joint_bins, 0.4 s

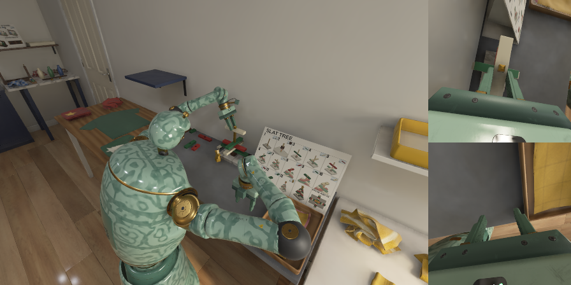R joints 140 65 -105 139 -107 108 -155, 393 -247 102, 0 0 -100, 21 -98 0, 59. L joints 120 32 -74 70 144 -108 -1, 659 136 222, 10 -49 -87, -98 -21 1, 27. Torso joints 139. Base. Camera -44 -625 789, 50 67 -55, 80 -60 -1

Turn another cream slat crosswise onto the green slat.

128 128 128 128 128 128 128 137 116 132 129 138 117 139 123 53 128 128 128 128
